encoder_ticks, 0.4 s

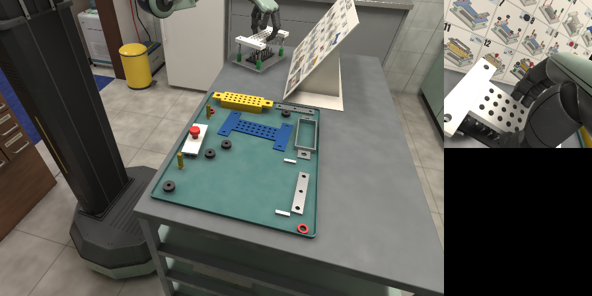R joints -59 29 80 -37 -100 71, 495 454 993, 0 -1 -100, 93 -37 0, 49, tips 19 21 149, 31 89 150, 8 89 150, -13 51 67. Torso joints 768. Camera 703 -604 1370, -24 70 -68, 94 34 1
1380,2379,2960,1624,909,2852,49,19,21,149,31,89,150,8,89,150,-13,51,67,768

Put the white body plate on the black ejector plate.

1380,2379,2947,1625,918,2858,34,22,41,145,30,78,148,7,79,147,-13,52,67,768
